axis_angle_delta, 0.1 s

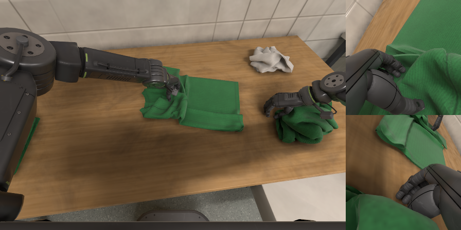R 487 -381 812, 0 1 -100, 36 93 1, 13, tips 14 27 104, 18 52 105, 4 52 105, -11 53 102, -23 55 92. L 592 2 815, 0 1 -100, -85 52 0, 55, tips 19 -11 105, 18 -77 105, 4 -78 107, -10 -78 103, -23 -78 91. Base. Head 0 55. Camera 124 -1 1334, 57 0 -82, 0 -100 0

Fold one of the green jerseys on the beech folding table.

right position: 0.0 -0.1 -0.3; rotation: -0.60 -0.75 0.29 0.1; gripper: 1.9; thumb: -0.2 -0.5 0.1; index: 0.0 0.3 0.1; middle: 0.0 0.0 0.0; ring: 0.0 0.0 0.0; little: 0.0 0.0 0.0
left position: 0.0 0.0 -0.5; rotation: -0.60 -0.79 0.11 0.4; gripper: 5.0; thumb: 0.0 -0.4 0.0; index: 0.0 0.0 -0.1; middle: 0.0 -0.1 0.0; ring: 0.0 0.0 0.0; little: 0.0 -0.1 -0.1
base: 0.0 0.0 0.0
